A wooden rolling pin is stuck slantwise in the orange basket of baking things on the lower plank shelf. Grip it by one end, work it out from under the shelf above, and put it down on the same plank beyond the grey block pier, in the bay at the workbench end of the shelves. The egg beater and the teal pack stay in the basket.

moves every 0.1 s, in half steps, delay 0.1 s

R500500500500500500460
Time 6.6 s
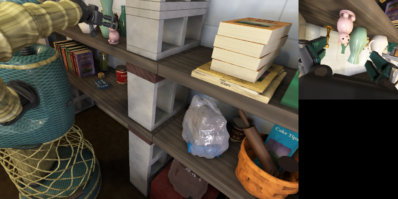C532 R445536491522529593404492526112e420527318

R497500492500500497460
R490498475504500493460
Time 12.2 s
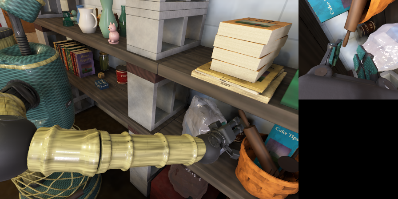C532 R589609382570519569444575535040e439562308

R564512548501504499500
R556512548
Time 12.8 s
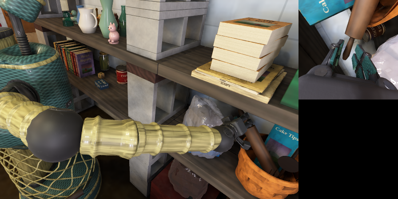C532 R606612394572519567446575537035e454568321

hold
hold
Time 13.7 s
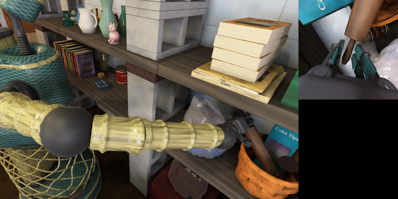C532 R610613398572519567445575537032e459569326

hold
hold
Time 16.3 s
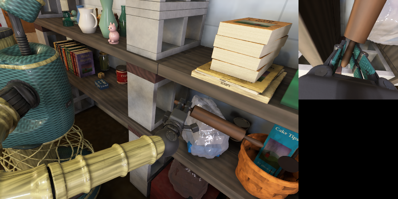C532 R542601401541500591483598508022e418579287

R493502502498498496500
hold
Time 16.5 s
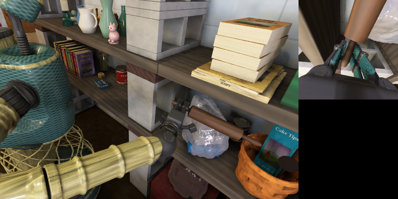C532 R540601401541500591483598507022e416579286

hold
R500498500498500496500
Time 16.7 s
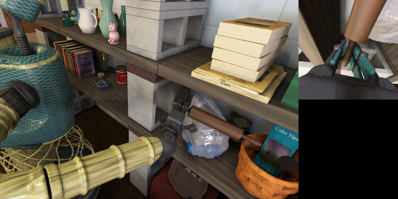C532 R540601401540500592483598508022e416579286

hold
R490498499498498496500
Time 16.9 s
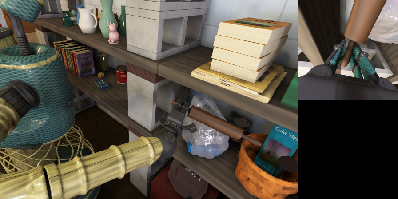C532 R540601401540500592484598507022e416579286

R474500496497496494500
R451502491498492493500
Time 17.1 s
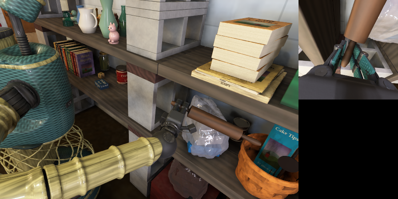C532 R539601400539500592484598507022e416579286

R427504485498488493500
R406508482498484493500
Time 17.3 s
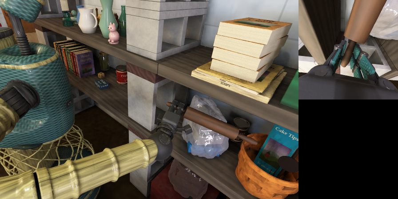C532 R533602399536500593485599506022e412580284

R394512479497482492500
R389514480497480492500
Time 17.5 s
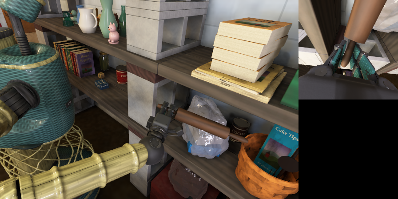C532 R519604396530499596487599505022e402582279

R390516481497480494500
R390516481497480494500
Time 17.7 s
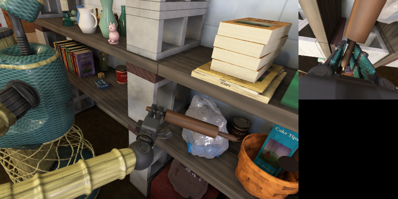C532 R511605395525500597487599503022e398583278

R390518484498478493500
R389522485500476494500
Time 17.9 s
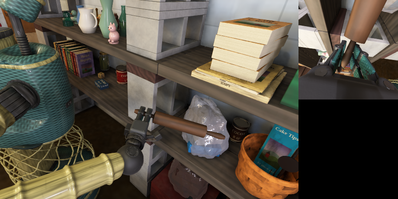C532 R499607392518500598488599502022e390586275

R390524487498476496500
R389528491498474496500
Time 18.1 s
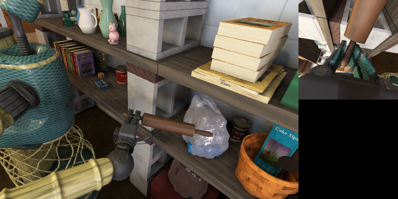C532 R487610391509500600488599501022e382589273

R389530494500474497500
R391532498500472497500
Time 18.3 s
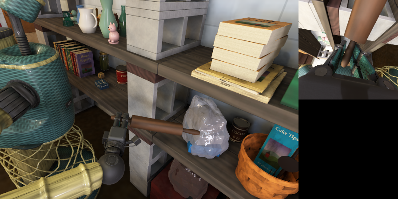C532 R476613390500501600488599500022e375593271

R391534501500470497500
R393536505500470497500
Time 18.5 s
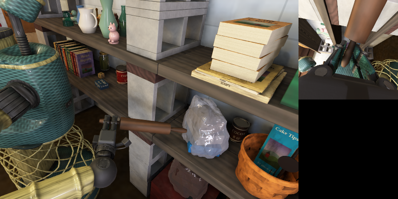C532 R464617389491500600488599498022e369597270

R393538508499468499500
R393542511499466499500
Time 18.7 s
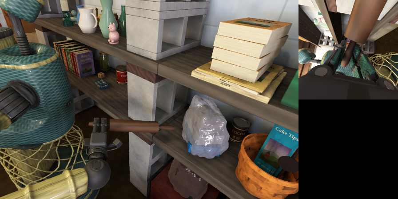C532 R453621390480500598487599497022e365600269

R396544516499466499500
R398544520499464499500
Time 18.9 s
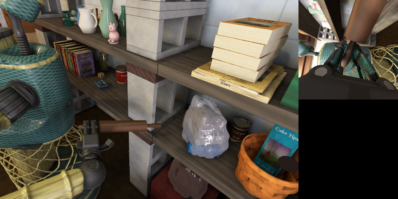C532 R441626391468501595487599495022e363602269

R398544526500462497500
R404548534500462497500e550486505
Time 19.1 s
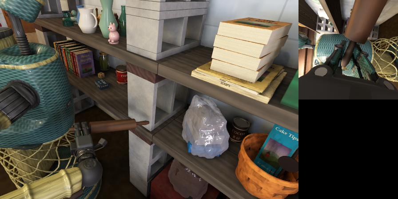C532 R431631393456501590487599492022e363603269

R410550545500464497500e571478508
R423548560498468496500e604466516
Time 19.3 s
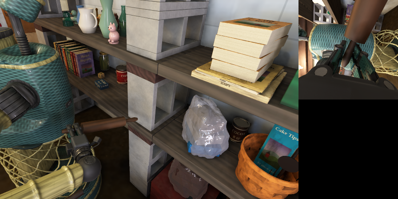C532 R420636397444501583488599490022e368601270

R441546576500472494500e637460528
R465542592500482492500
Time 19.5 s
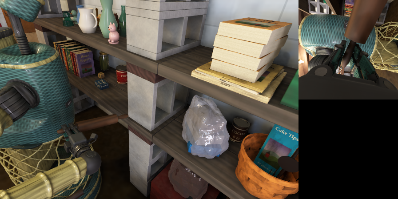C532 R412643406433502574490599488022e387595273

R489536601501492493500
R509524606502500491500
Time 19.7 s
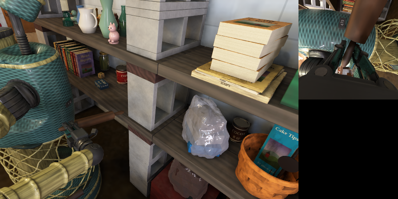C532 R410646414430504571492599487022e396594275

R522520609502506491500
R529516608502510491500
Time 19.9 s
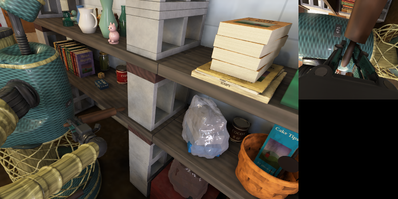C532 R412649426430505571495599488022e412592282

R533514606504514493500
R538512607504518493500
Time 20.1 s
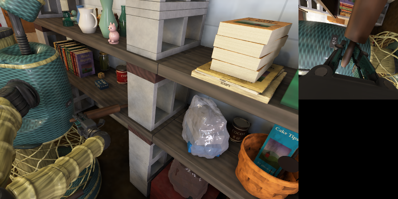C532 R415650437433506574496599488022e425592289

R540510607504518493500
R539508606504518493500
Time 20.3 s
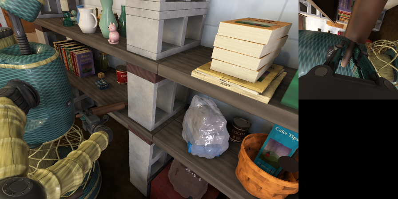C532 R419652448438507578498599489022e435594295

R537508607504520493500
R536508609503522494500
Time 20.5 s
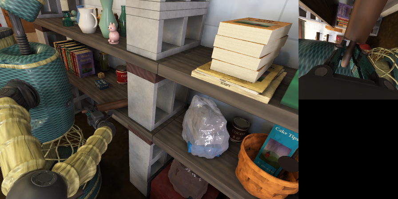C532 R423652460442507581499600490022e444598302

R536508609503522494500
R535508607501520493500
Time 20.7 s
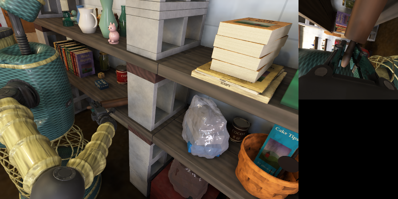C532 R427653471449508586499600490022e452603309

R533506609501520493500
R533506609503522494500
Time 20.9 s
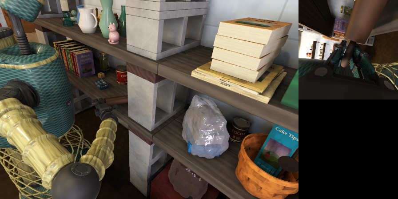C532 R431654483455509589501600490022e458608316

R532506608503522494500
R532506608501522493500
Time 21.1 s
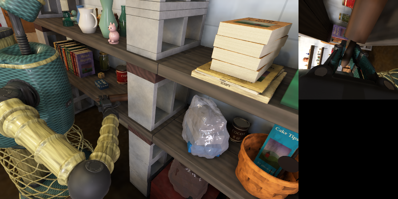C532 R434655494462509592501600490022e464616324

R532506610501522493500
R529510605498522493500
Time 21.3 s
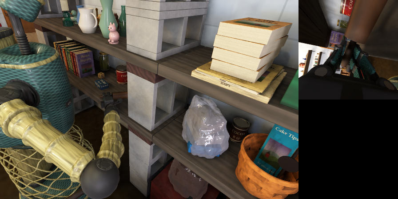C532 R438656506470510595502599490022e469624332

R524518595491518492500
R515524573483512489500
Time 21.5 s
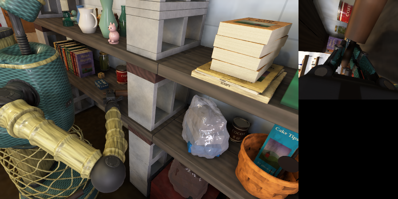C532 R441657516477512597502599488022e472631341

R505528545471506487500
R498524523464502486500
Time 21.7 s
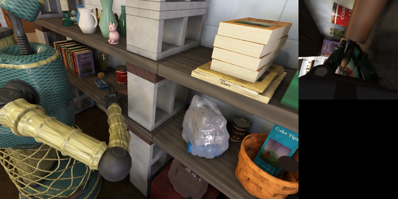C532 R442660523481520596504598480022e477630350

R498516511464500486500
R498512509464498486500e519348574
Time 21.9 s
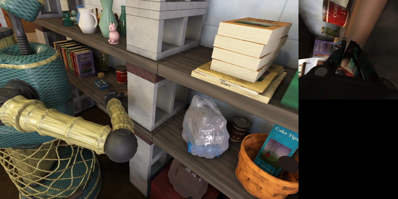C532 R442663525482537591508593464022e483606362

R499510507463498488500e507352582
R498506509463500488500e496342594
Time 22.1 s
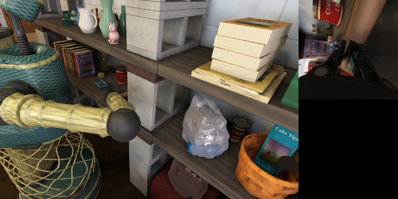C532 R442664526483547587510588455022e484599366

R499504510464500489500e481334607
R498506509467498489500e467334611
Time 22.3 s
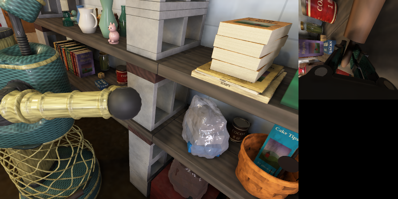C532 R441665527486559580513581443022e484582375

R499504507468498490500e451340615
R499504507473500491500
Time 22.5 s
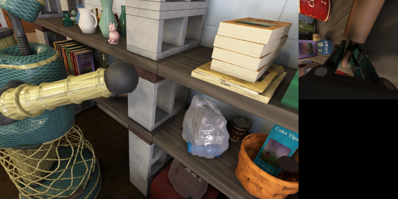C532 R441665528487568572516573433022e480565387

R500502506483500492500
R501500501491498495500
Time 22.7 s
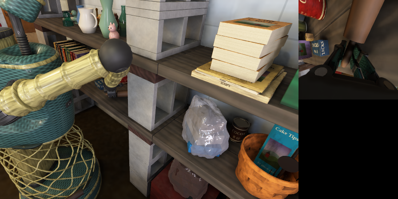C532 R441666529489575565517566427022e475549399

hold
R500498500500500500500
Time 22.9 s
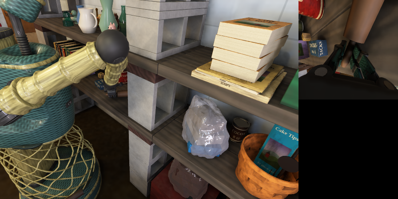C532 R441666529490577563518564425022e470542405

hold
hold
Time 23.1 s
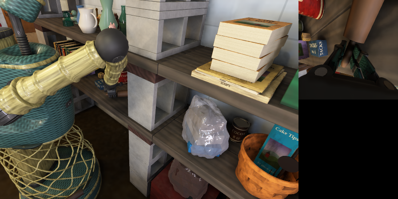C532 R441666529490577563518564425022e471543405

R499500501500500503510
hold
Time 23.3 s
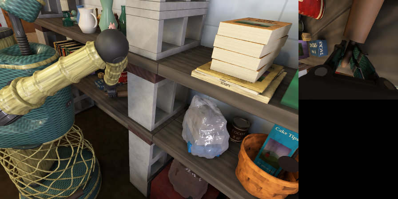C532 R441666529490577563518564425023e471543405

hold
hold
